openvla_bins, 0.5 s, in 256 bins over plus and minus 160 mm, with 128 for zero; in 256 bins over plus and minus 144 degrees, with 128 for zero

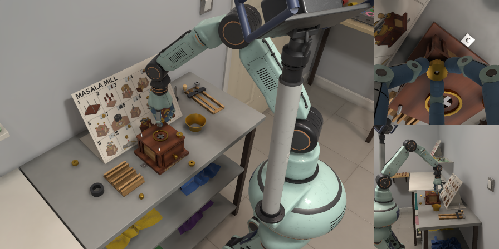R -103 -17 1373, -2 73 69, 78 44 -44, 20, tips 0 -18 146, 17 10 146, -14 9 146. Base. Camera 1049, 2 -73 -68

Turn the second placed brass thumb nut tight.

127 127 129 127 155 153 10 128 128 128 128 128 128 128 128 128 128 128 128
